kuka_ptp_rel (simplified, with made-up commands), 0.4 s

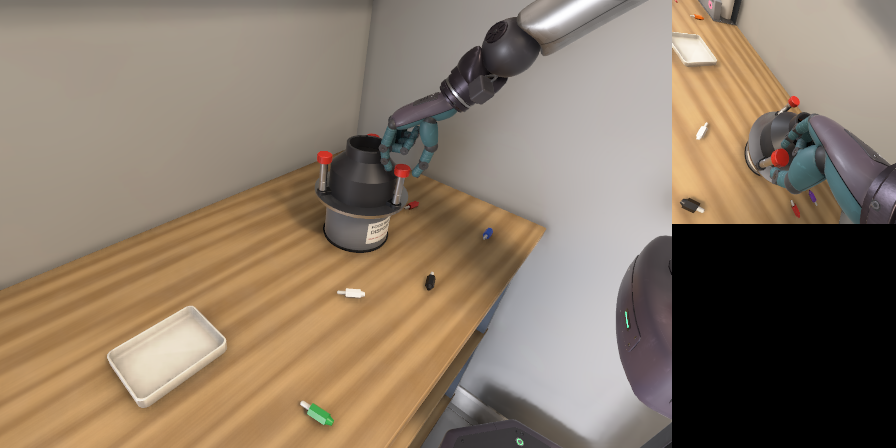R joints 18 17 9 115 42 19 -63, 521 -19 195, -1 0 -100, 96 28 -1, 20, tips 15 22 124, 15 72 125, 6 44 74, -10 40 66, -22 39 60. Torso joints 709. Base. Camera 307 546 483, 42 -70 -58, -82 -56 8

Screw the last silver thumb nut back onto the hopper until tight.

PTP_REL {A1 8.94, A2 10.71, A3 6.91, A4 -14.97, A5 -9.39, A6 28.99, A7 -29.44}
GRIP(20.7)
